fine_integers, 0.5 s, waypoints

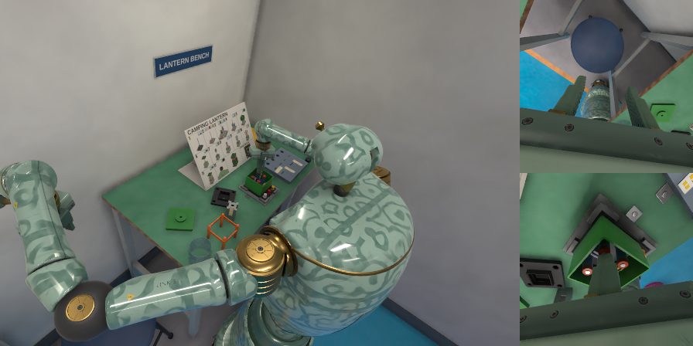R 513 -219 92, -23 10 -97, -39 -92 0, 0. L 456 548 253, 0 0 -100, 67 -74 0, 58. Base. Camera -75 497 923, 46 -57 -67, -63 -75 20
51261,-21927,9177,-30069,6163,3813,0,45642,54755,25350,29304,11295,40,5842,0,0,0

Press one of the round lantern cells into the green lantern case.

51187,-21948,10647,-30079,6029,3813,0,45658,54835,25366,29305,11297,41,5842,1,-17,-9
